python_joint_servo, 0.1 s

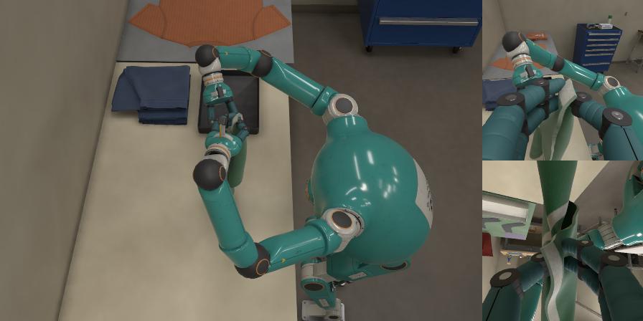R joints 128 52 -45 76 -41 92 43, 449 15 383, -36 72 -59, -86 -50 -7, 0, tips 0 -11 147, 12 7 148, -12 7 147. L joints 134 71 -29 72 145 -90 70, 408 131 576, -10 -95 -30, -99 10 1, 0, tips 0 8 146, 12 -5 147, -12 -5 148. Torso joints 339. Base. Camera 265 1017 1651, 8 -58 -81, -99 -14 0
right.servo_j([2.232, 0.902, -0.778, 1.326, -0.707, 1.602, 0.752])
right.gripper.move(0.000)
right.move_thumb(0.000, -0.011, 0.147)
right.move_index(0.012, 0.007, 0.148)
right.move_middle(-0.012, 0.007, 0.147)
left.servo_j([2.347, 1.234, -0.512, 1.257, 2.537, -1.567, 1.226])
left.gripper.move(0.000)
left.move_thumb(0.000, 0.008, 0.146)
left.move_index(0.012, -0.005, 0.147)
left.move_middle(-0.012, -0.005, 0.148)
torso.move(0.339)
base.move(0.000, 0.000, 0.000)

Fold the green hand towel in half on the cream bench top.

right.servo_j([2.282, 0.950, -0.791, 1.368, -0.759, 1.589, 0.809])
right.move_thumb(0.000, 0.007, 0.139)
right.move_index(0.012, -0.009, 0.141)
right.move_middle(-0.012, -0.005, 0.142)
left.servo_j([2.354, 1.256, -0.515, 1.264, 2.521, -1.573, 1.242])
left.move_thumb(0.000, -0.008, 0.139)
left.move_index(0.012, 0.006, 0.142)
left.move_middle(-0.012, 0.008, 0.142)
